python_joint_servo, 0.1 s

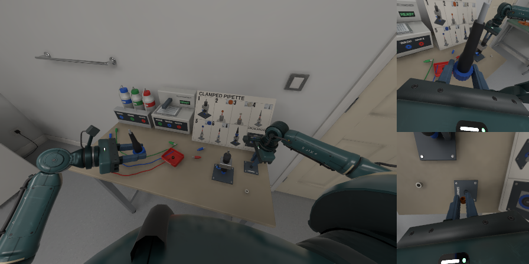R joints 17 63 -30 105 -115 80 -48, 401 -369 69, 8 8 -99, 96 -28 5, 14. L joints 16 29 -10 111 85 -72 132, 455 104 227, 26 -88 -39, -96 -28 -1, 40. Torso joints 485. Base. Camera 110 -21 599, 71 -18 -68, -25 -97 0
right.servo_j([0.290, 1.107, -0.518, 1.826, -2.009, 1.404, -0.836])
right.gripper.move(0.014)
left.servo_j([0.273, 0.502, -0.180, 1.933, 1.484, -1.254, 2.299])
left.gripper.move(0.040)
torso.move(0.485)
base.move(0.000, 0.000, 0.000)

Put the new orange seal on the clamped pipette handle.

right.servo_j([0.185, 1.173, -0.422, 1.873, -1.871, 1.257, -0.837])
right.gripper.move(0.012)
left.gripper.move(0.001)
